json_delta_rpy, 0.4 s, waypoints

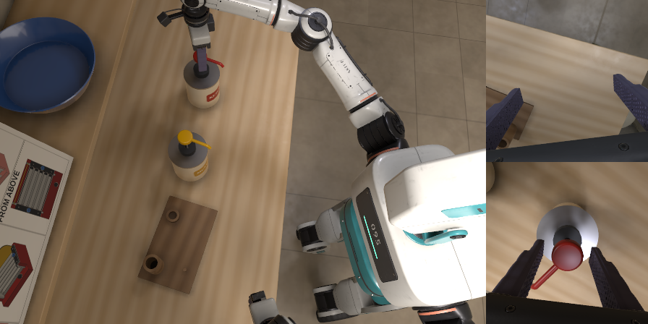R 450 -621 223, 0 0 -100, 4 -100 0, 64. L 431 152 288, 0 0 -100, -8 100 0, 128. Base. Camera 510 95 1217, -11 -34 -93, -98 20 5

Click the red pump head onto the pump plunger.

{"right": {"position": {"x": -18.1, "y": 6.1, "z": 56.4}, "rotation": {"roll": -0.3, "pitch": -0.2, "yaw": -0.1}, "grip": 0.73}, "left": {"position": {"x": -0.2, "y": 0.3, "z": -0.4}}}
